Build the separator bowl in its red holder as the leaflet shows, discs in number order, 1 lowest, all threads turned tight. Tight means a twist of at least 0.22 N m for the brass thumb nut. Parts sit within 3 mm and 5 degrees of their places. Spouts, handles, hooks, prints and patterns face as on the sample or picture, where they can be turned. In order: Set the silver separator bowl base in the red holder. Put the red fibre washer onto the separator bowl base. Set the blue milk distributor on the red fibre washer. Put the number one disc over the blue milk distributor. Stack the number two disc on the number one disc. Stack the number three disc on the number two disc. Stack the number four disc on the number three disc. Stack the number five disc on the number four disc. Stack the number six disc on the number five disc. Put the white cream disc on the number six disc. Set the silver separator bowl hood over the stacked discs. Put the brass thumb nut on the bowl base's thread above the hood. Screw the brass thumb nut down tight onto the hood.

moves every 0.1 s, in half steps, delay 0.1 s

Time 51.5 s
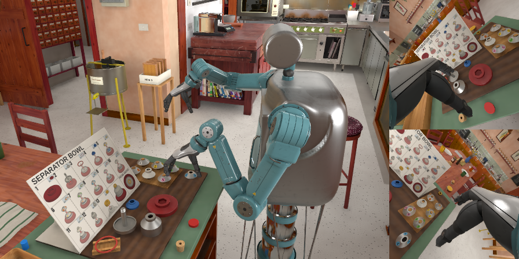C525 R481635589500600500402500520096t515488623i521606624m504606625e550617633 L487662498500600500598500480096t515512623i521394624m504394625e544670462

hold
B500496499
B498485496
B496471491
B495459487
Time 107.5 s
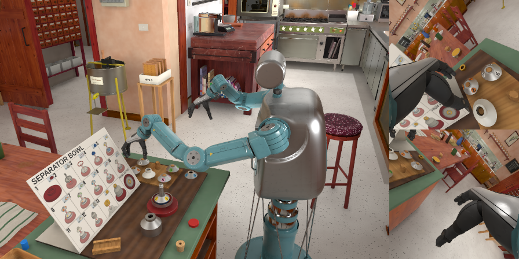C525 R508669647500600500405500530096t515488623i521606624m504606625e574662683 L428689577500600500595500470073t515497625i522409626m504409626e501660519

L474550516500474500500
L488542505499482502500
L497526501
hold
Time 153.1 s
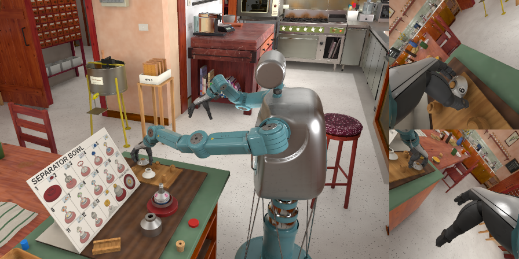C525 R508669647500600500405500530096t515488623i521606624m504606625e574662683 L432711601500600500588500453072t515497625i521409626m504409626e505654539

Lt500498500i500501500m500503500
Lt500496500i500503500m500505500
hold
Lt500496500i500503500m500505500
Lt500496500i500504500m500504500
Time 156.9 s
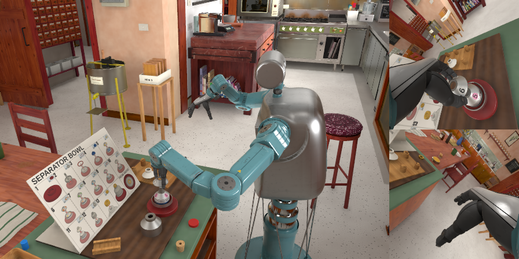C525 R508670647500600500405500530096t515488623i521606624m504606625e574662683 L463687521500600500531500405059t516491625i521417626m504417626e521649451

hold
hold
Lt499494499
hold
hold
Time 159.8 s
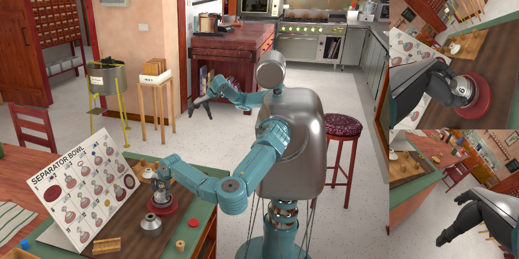C525 R508670647500600500405500530096t515488623i521606624m504606625e574662683 L463701520500600500560500420059t515491624i521416626m504416626e526650448

L500498500t500502500i500498500m500498500
L500492500500502500500t500503500i500497500m500497500
L500474500500504500500t500506500i500494500m500494500
L499454502500508500500i500495500
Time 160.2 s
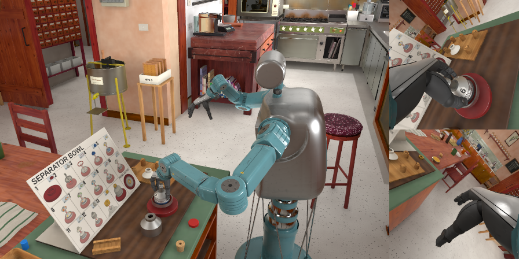C525 R508670647500600500405500530096t515488623i521606624m504606625e574662683 L463699520500600500559500419065t515493624i521414626m504414626e526650448

L501432507500512500500
L499422520500514500500
L495442551500516500500
L490472582500518500500
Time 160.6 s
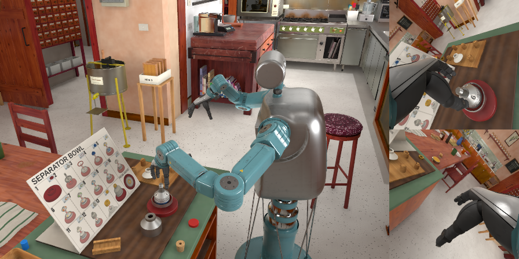C525 R508669647500600500405500530096t515488623i521606624m504606625e574662683 L463685523500600500551500414073t515498624i521410626m504409626e523648449

L486496598500518500500
L483506601500516500500
L476510597500514500500
L467510593500514500500e452508588
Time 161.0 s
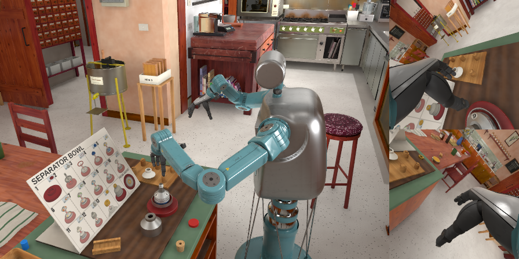C525 R508670647500600500405500530096t515488623i521606624m504606625e574662683 L459684544500600500540500408073t515498624i522410626m504409626e511653464

L457512590499516502500
L450512587501516503500
L447516579502516501500
L450520569502516501500
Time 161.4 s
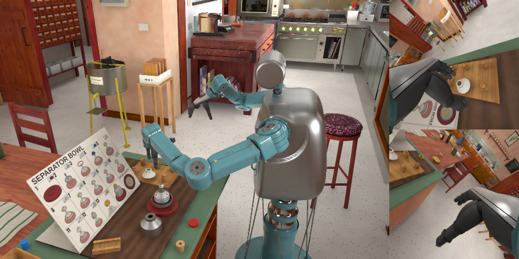C525 R508670647500600500405500530096t515488623i521606624m504606625e574662683 L449687563500600500529500404073t515498624i521410626m504409626e501654485

L464528549499512502500
L479530528499508502500
L490520511
hold
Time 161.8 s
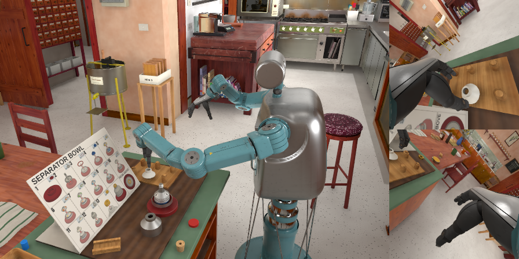C525 R508670647500600500405500530096t515488623i521606624m504606625e574662683 L443692572500600499521499402073t515498624i521410626m504409626e497654501

L500502500
hold
hold
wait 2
L500508500t500493500i500504499m500505499
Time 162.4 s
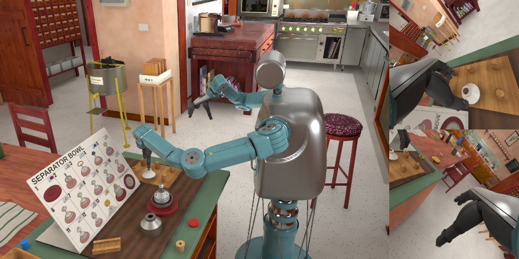C525 R508670647500600500405500530096t515488623i521606624m504606625e574662683 L443693572500600500521500402073t515498624i521410626m504409626e498654502

L500514500t500487500i500509499m500511499
L500518500t500486500i500511500m500512500
L500520500t500488500i500512500m500512500
L500520500t500496500i500504500m500501500
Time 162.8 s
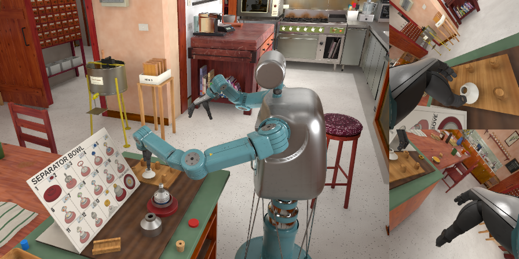C525 R508670647500600500405500530096t515488623i521606624m504606625e574662683 L443696572500600500521500402051t515486624i521419625m504420625e498655502

L500518500t501483497i499512498m500505499
L500518500t500499500i500503500m500503500
L500518500t500493499i500506500m500505500
L500518500t501482495i500514497m500510498
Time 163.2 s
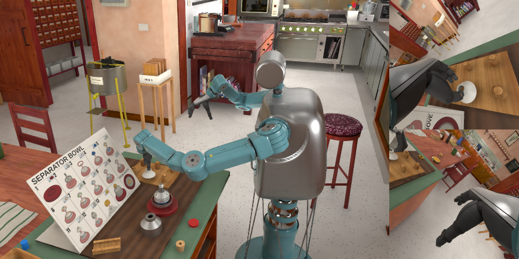C525 R508670647500600500405500530096t515488623i521606624m504606625e574662683 L443700572500600500521500402034t516476623i521428625m504425625e498657502

L500518500t499504501i500498501m500500501
L500520500i500495501m500498501
L498520499t499514503
L499520497t499509501
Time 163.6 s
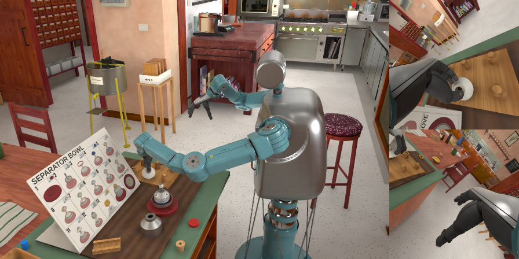C525 R508669647500600500405500530096t515488623i521606624m504606625e574662683 L443703572500600500521500402034t515477624i521428625m504427625e499659502

Lt500504500
hold
hold
Lt500499501i500503500m500503500
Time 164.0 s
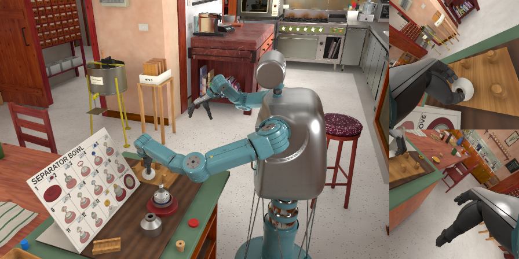C525 R508670647500600500405500530096t515488623i521606624m504606625e574663683 L442704572499600500521500402039t515480624i521426625m504425625e499659503

Lt500496501i500505500m500505500
Li500505500m500506500
Lt501500500i500506500m500501500
Lt500500499i500506499
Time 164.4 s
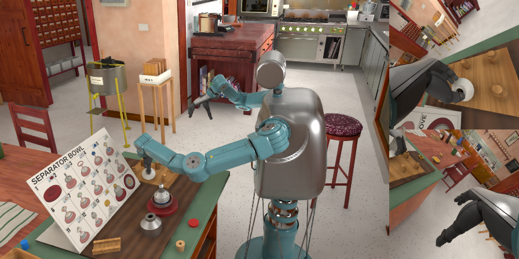C525 R508670647500600500405500530096t515488623i521606624m504606625e574662683 L442704573499600500521500402037t515479625i521428626m504427626e499659503

Li500507499
Li500507499
Lt500496500i500504499m500503499
Lt501491499i499507498m500504498
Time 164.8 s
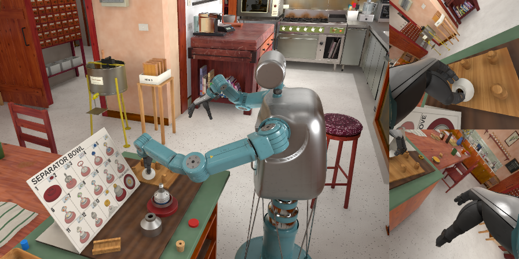C525 R508670647500600500405500530096t515488623i521606624m504606625e574662683 L442704573499600500521501402037t515480624i522430626m504427626e499659503

Lt501488499i499509498m500505499
Lt501488498
L500510496m501505499
hold
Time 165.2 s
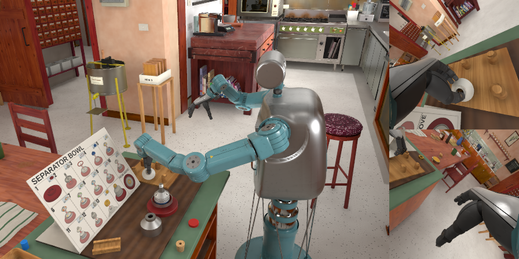C525 R508669647500600500405500530096t515488623i521606624m504606625e574662683 L443704573499600500521500402036t515480624i521429626m504427626e499659503

hold
hold
hold
hold
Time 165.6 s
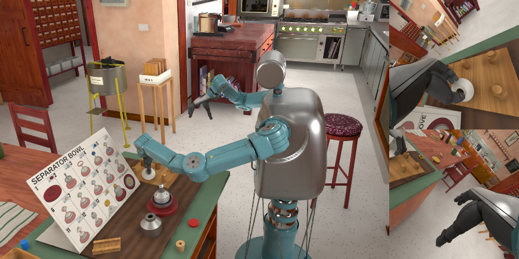C525 R508669647500600500405500530096t515488623i521606624m504606625e574662683 L443704573499600500521500402036t515480624i521430626m504427625e499659503

hold
hold
hold
hold
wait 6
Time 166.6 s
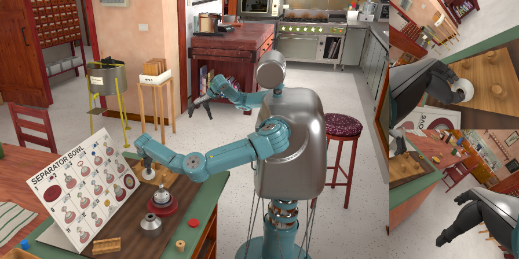C525 R508669647500600500405500530096t515488623i521606624m504606625e574662683 L443704572499600500521500402036t515480624i521430626m504427625e499659503

hold
hold
L498502499500500500500
hold
hold
L500502500
L500500500
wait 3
L501506498
L501510498500498500500t500491499i500505499m500503500
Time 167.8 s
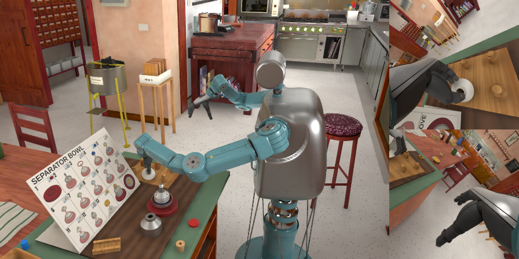C525 R508669647500600500405500530096t515488623i521606624m504606625e574662683 L443704573499600500521500402036t515480624i521430626m504427625e499659503

Lt500497500i500500499m500500499
L499510497t500500499i500496500m500499500
L499508497499498497500t501500500m500498500
L499500497i499496500
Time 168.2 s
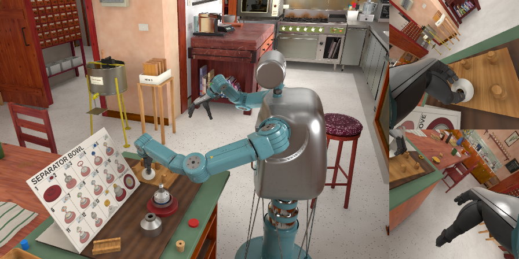C525 R508669647500600500405500530096t515488623i521606624m504606625e574662683 L443704572499600501522501402037t515480624i522429625m504427625e499659502

L501482498i499496500
L501460498t500501500
L500434500500502500500i500499500
L499426502i500501500
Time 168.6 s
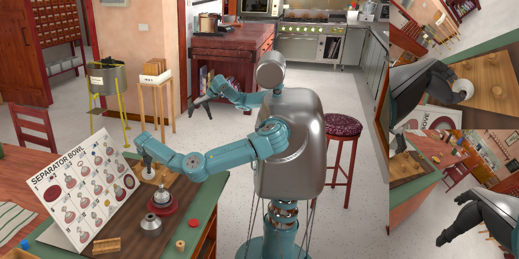C525 R508670647500600500405500530096t515488623i521606624m504606625e574663683 L443700572500600500522500403040t516480624i521425625m504425625e499658502

L499462502500502500500
L500504500
L500516500
hold
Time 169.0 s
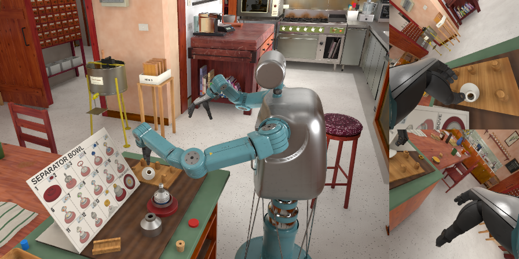C525 R508670647500600500405500530096t515488623i521606624m504606625e574662683 L443692572500600500521500402040t516481624i521426625m504425625e498654502

L502502501
hold
hold
hold
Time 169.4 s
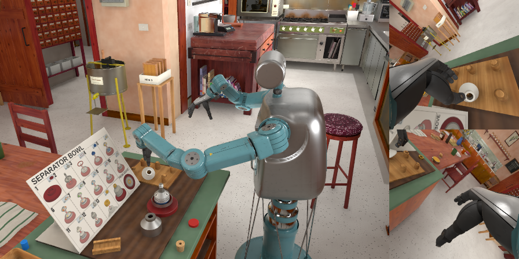C525 R508669647500600500405500530096t515488623i521606624m504606625e574662683 L443693572500600500521500402040t516481624i521426625m504425625e498655502

hold
L499502497504494500500
L501502494510486498500
L501502489513478496500
L501504489517474493500
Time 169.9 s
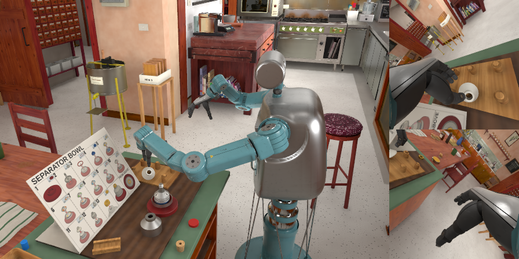C525 R508670647500600500405500530096t515488623i521606624m504606625e574662683 L443693571501600505528504404040t516481624i521426625m504425625e498656499

L503506490517472493500
L504506488519470494500
L502504487519470494500
L502506487520470492500e518518460
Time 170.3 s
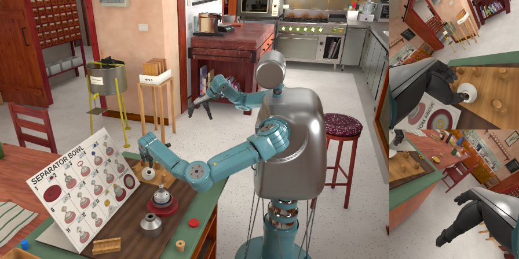C525 R508670647500600500405500530096t515488623i521606624m504606625e574662683 L443694570503598518548515414040t516481624i521426625m504425625e502662491

L504506488520470492500
L504508488519472494500
L504506488519472494500
L504506488519470494500
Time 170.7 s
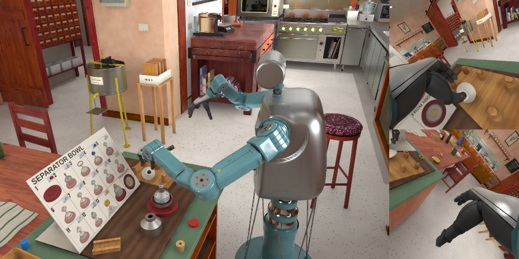C525 R508670647500600500405500530096t515488623i521606624m504606625e574663683 L444695568502594533566523429040t516481624i521426625m504425625e506666483

L503506490519470494500
L503506490518470491500
L504506488518470491500
L504506488519470494500
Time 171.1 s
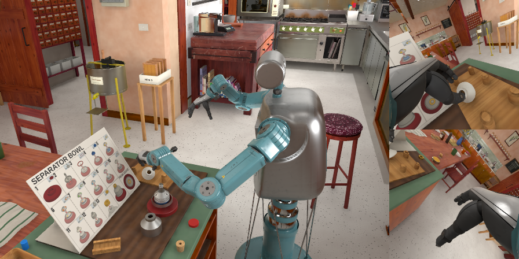C525 R508670647500600500405500530096t515488623i521606624m504606625e574663683 L445696565498588547583528452040t516481624i521426625m504425625e513672477

L505508489519470494500
L504508491519470494500
L504506491519470494500
L505506489520470492500
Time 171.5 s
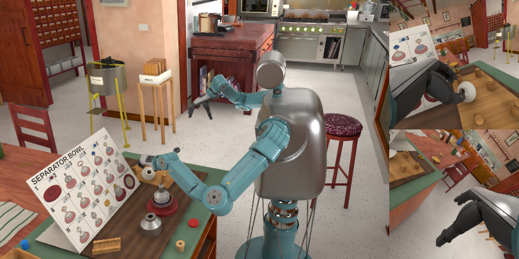C525 R508670647500600500405500530096t515488623i521606624m504606625e574663683 L445697564490581558593529476040t516481624i521426625m504425625e519679475

L505506489520470492500
L504508491519470494500
L504508491517470493500
L504506491516474495500
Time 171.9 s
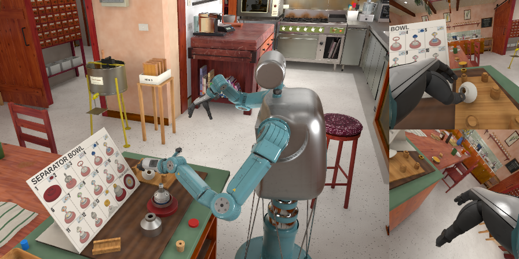C525 R508670647500600500405500530096t515488623i521606624m504606625e574663683 L446698562481574565596526498040t516481624i521426625m504425625e525686477

L504504493513478496500
L503504495509484496500
L501502498504492497500
hold
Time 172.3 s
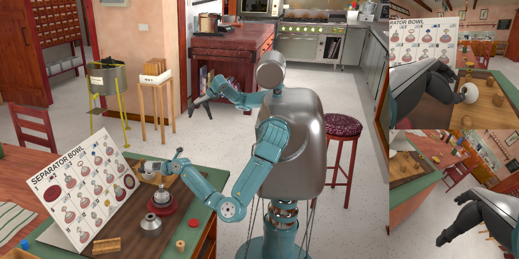C525 R508670647500600500405500530096t515488623i521606624m504606625e574663683 L446699561474569568596522514040t516481624i521426625m504425625e531692481

hold
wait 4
L496514513
L491526527498500499500e493504523
L490526529
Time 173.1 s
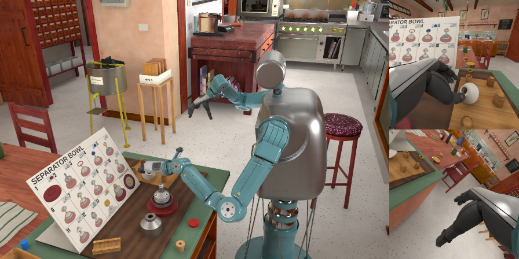C525 R508669647500600500405500530096t515488623i521606624m504606625e574663683 L446700562474569568596522515040t516481624i521426625m504425625e532693482

L493520523
L494518517
L496514513
L498508508
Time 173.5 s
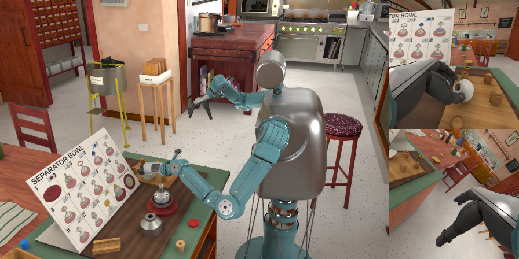C525 R508670647500600500405500530096t515488623i521606624m504606625e574662683 L444705567474569567596522514040t516481624i521426625m504425625e530694487

hold
L500500500
hold
Lt500498500i500503500m500503500
Lt500495500i500505500m500505500
hold
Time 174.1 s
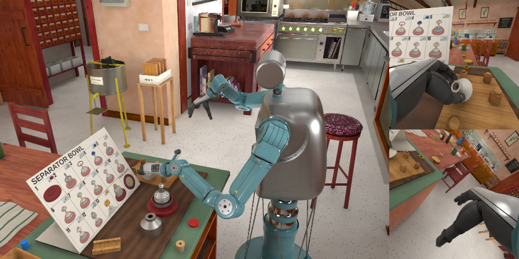C525 R508670647500600500405500530096t515488623i521606624m504606625e574663683 L444706568474570567596522515040t516481624i521426625m504426625e530694488

Li500505500m500505500
Lt499496500i500505500m500505500
Li500505500m500505500
Lt500496500i500505500m500505500
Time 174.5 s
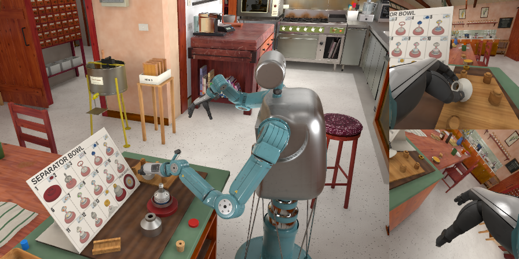C525 R508670647500600500405500530096t515488623i521606624m504606625e574663683 L444706568474570567596522515029t515476624i521432625m504432625e530694488

Lt500501500i501500500m500502500
Lt500497499i500502499m500501499
Lt501492498i500505498m500502498
Lt501489498i500507498
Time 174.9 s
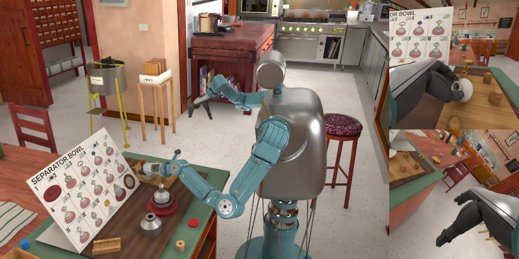C525 R508670647500600500405500530096t515488623i521606624m504606625e574663683 L444706568474569567596522515025t515475624i521434626m504435626e530694488

Lm500503499
hold
Lm500504499
hold
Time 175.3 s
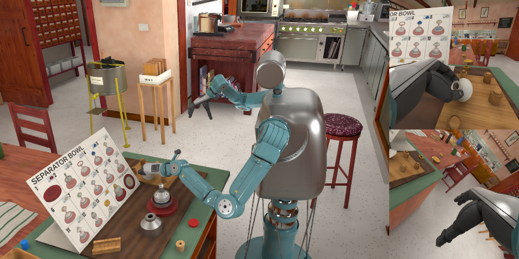C525 R508670647500600500405500530096t515488623i521606624m504606625e574663683 L444706568474570567596522515023t515473624i522435625m504435625e530694488

hold
L500494500
L500488496
L501478494
L501470494497500501500
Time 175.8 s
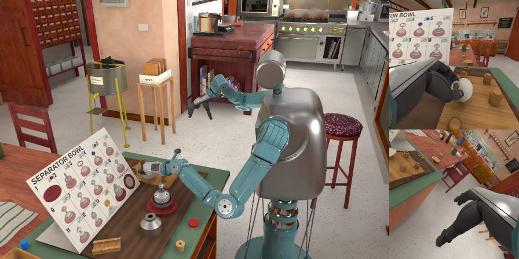C525 R508670647500600500405500530096t515488623i521606624m504606625e574663683 L444704567474570567596522515023t515473624i522436625m504435625e530694488

L499458497493504501500
L498446499487508498500
L501426498481514497500
L504412493476518499500
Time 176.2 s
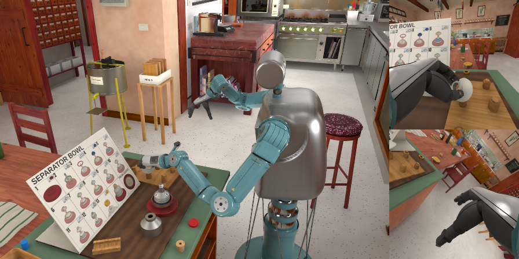C525 R508670647500600500405500530096t515488623i521606624m504606625e574663683 L444694567477574563597522509023t515473624i522436625m504435625e526691487

L510410476473520500500e443430471
L516422459472520497500
L518444446470522496500
L520464443471522499500
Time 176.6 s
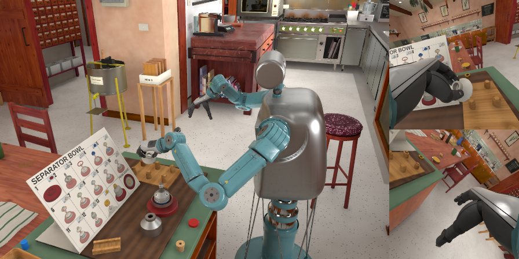C525 R508670647500600500405500530096t515488623i521606624m504606625e574663683 L447677560486586550597521491023t515473624i522436625m504435625e515677481

L524480434471520499500
L531488421472520497500
L534494414472520497500
L533498412472520497500
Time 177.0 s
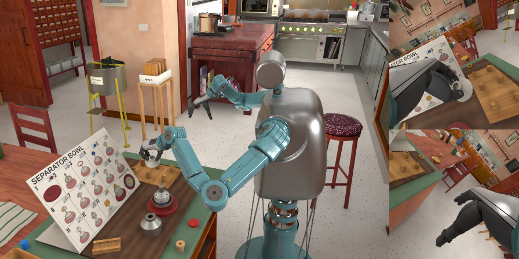C525 R508670647500600500405500530096t515488623i521606624m504606625e574663683 L454673541494595530594515470023t515473624i522436625m504435625e516665465

L531502420472520497500
L529506429472520497500
L524522438474518498500t500491498
L519538449477516497500
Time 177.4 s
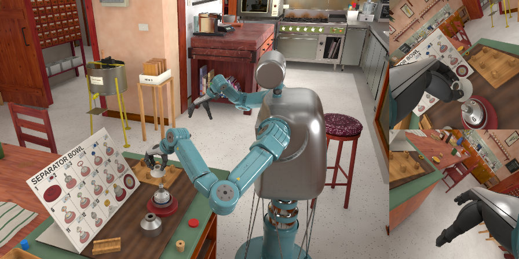C525 R508670647500600500405500530096t515488623i521606624m504606625e574663683 L460674526498599512589507456023t515473624i522436625m504435625e520659456

L511546470481514497500
L504542487487510500500
L502526496493504501500
L500508500
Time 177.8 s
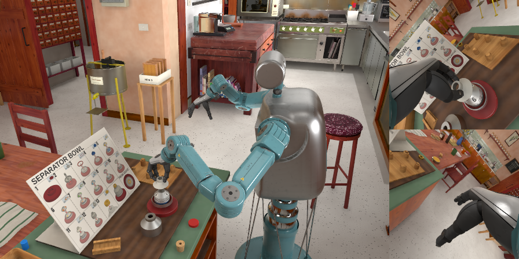C525 R508670647500600500405500530096t515488623i521606624m504606625e574663683 L462683520499600500585501447022t515473624i522436625m504435625e524657452

hold
hold
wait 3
L500506500
L503514499
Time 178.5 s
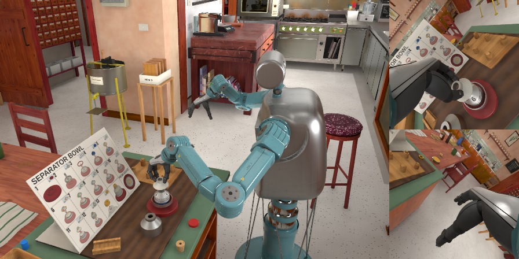C525 R508670647500600500405500530096t515488623i521606624m504606625e574663683 L462683520499600500585501447022t515473624i522436625m504435625e524658452

L503520499
L500522500
L500528500
L500534500
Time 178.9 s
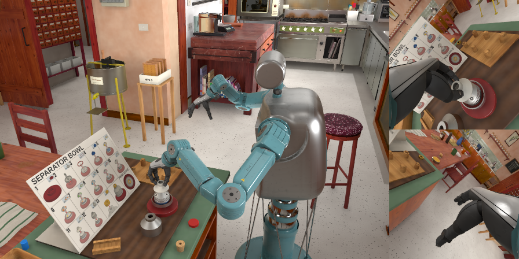C525 R508670647500600500405500530096t515488623i521606624m504606625e574663683 L463688520499600500585501447022t515473624i522436625m504435625e526659451

L500530500
L500522500
L500512500
L500504500
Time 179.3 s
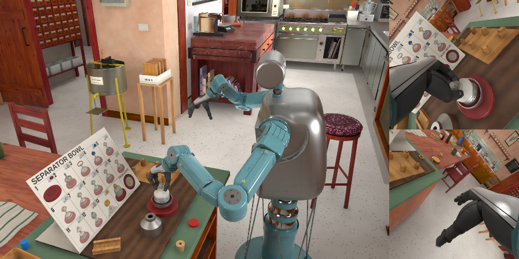C525 R508670647500600500405500530096t515488623i521606624m504606625e574663683 L463694520499600500585500447022t515473624i522436625m504435625e527661451

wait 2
Lt500495499i499503500m500502500
L500500500500502500500t499500500i500501500m500501500
Lt500501500i500499500m500499500
L500498500t500502500i500499500m500498500
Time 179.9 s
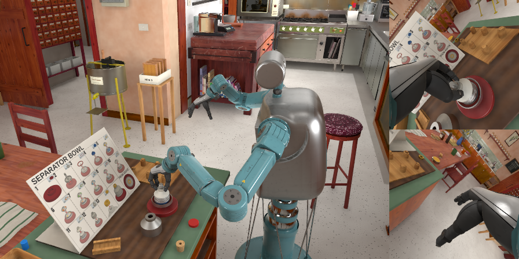C525 R508670647500600500405500530096t515488623i521606624m504606625e574663683 L463694520499600500585501447023t515473624i521435626m504435625e527661451

L500496500500502500500t500502500i500497500m500497500
L500490500t500503500i500497500m500497500
L500474500500508500500t500508500i500491500m500491500
L500458496498516499500t500509500i500489500m500490500
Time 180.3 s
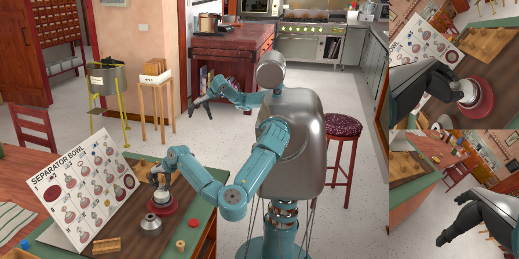C525 R508670647500600500405500530096t515488623i521606624m504606625e574663683 L463693520499600500584501446029t515476624i521432625m504432625e527660451

L493454474498524499500
L487462451501530498500
L482478433501534498500
L482492424500536500500
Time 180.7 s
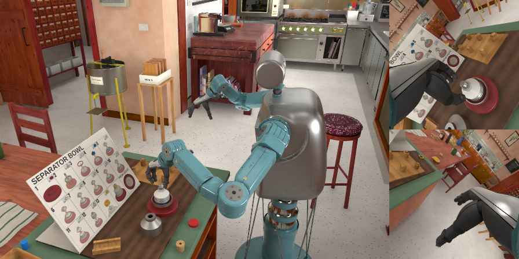C525 R508670647500600500405500530096t515488623i521606624m504606625e574663683 L461684515500600500574500433047t515484624i522422626m504422625e527655448

L479502418500536500500m500499500
L478506415500534500500
L481512426500532500500
L486516439500530500500
